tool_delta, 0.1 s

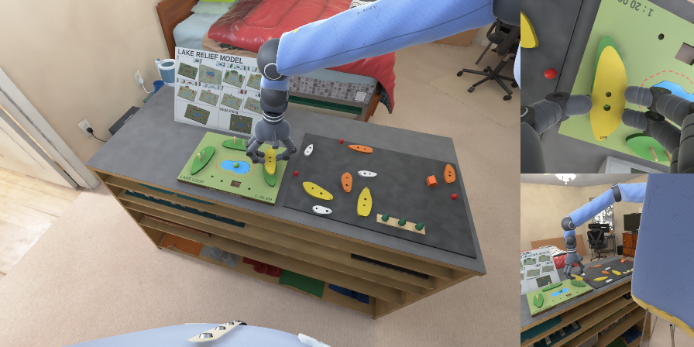R 34 637 572, -1 100 -1, -100 -1 -3, 35, tips 0 -29 159, 15 28 160, -15 29 160. Base. Camera 717, 0 78 62, 100 0 0

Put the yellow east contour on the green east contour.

R499498505499500501485t500506497i500496499m500496499 B500500500
